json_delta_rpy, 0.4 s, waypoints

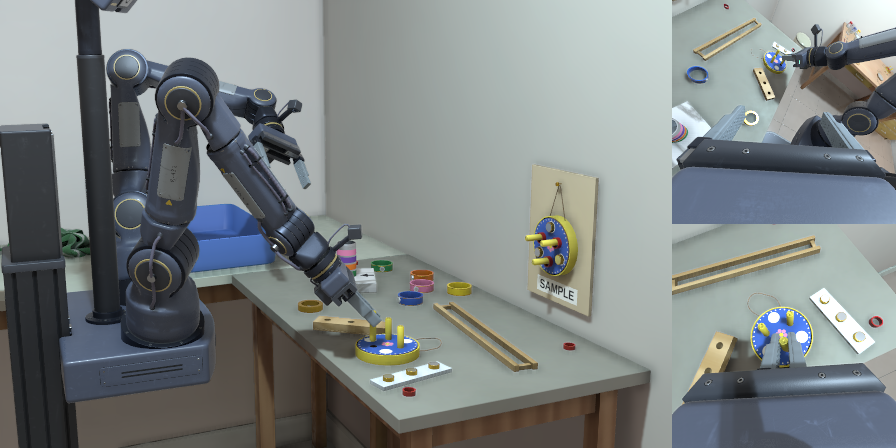R 416 -352 74, 64 -20 -74, -30 -96 0, 11. L 371 37 289, 2 -80 -60, -86 -33 40, 110. Base. Camera -172 -1765 579, 34 92 -21, 94 -35 -1

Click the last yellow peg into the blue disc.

{"right": {"position": {"x": -1.4, "y": -3.8, "z": -4.0}, "rotation": {"roll": -0.1, "pitch": 0.0, "yaw": 0.0}, "grip": 0.00}, "left": {"position": {"x": -0.3, "y": 0.1, "z": 0.1}, "rotation": {"roll": 0.0, "pitch": -0.1, "yaw": 0.0}}, "base": {"forward": -0.5, "left": 0.0, "turn_left": 0.0}}
